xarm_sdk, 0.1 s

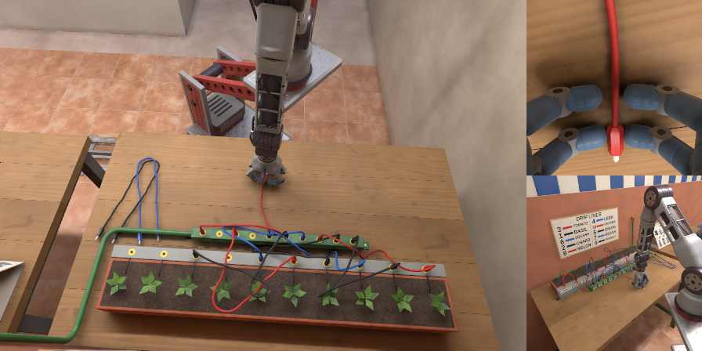R 467 -326 -4, 0 1 -100, -86 -51 0, 15, tips 19 -16 130, 18 15 130, -18 15 130, -18 -14 130. Base. Camera 810 -717 939, -33 36 -87, 72 69 1
arm.set_servo_cartesian([467.1, -326.0, -3.6, -180.0, 0.5, -59.1])
arm.set_gripper_position(102)
arm.move_thumb(18.5, -16.2, 129.6)
arm.move_index(18.4, 15.0, 129.6)
arm.move_middle(-18.4, 14.8, 129.9)
arm.move_ring(-18.4, -14.3, 129.9)
base.move(0.0, 0.0, 0.0)

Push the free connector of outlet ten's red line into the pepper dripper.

arm.set_servo_cartesian([466.7, -326.0, -8.0, -180.0, 0.5, -59.1])
arm.set_gripper_position(56)
arm.move_thumb(18.5, -12.8, 130.3)
arm.move_index(18.4, 11.3, 130.4)
arm.move_middle(-18.4, 13.2, 130.7)
arm.move_ring(-18.4, -11.7, 130.8)
